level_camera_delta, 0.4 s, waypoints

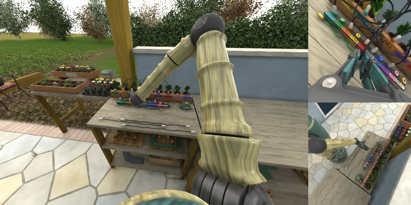R -135 519 726, -10 67 74, 93 -20 31, 12. Base. Head -36 35. Camera 615, 0 57 82, 100 0 0

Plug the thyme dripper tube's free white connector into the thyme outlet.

R444480542548525518488 B500500500
